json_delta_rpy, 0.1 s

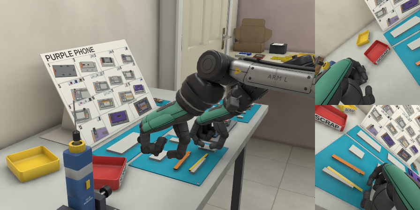R 484 181 873, 0 0 -100, 100 -3 0, 4, tips 18 33 106, 18 61 108, 6 43 74, -10 40 66, -21 39 60. L 485 442 960, 0 0 -100, -99 -15 0, 6, tips 18 -32 106, 18 -62 108, 7 -44 74, -10 -40 66, -21 -39 60. Base. Camera 216 945 1263, 46 -83 -31, -87 -49 1

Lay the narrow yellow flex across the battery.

{"right": {"position": {"x": -0.5, "y": 0.8, "z": -2.5}, "rotation": {"roll": 0.0, "pitch": 0.0, "yaw": -1.8}, "grip": 0.05}}
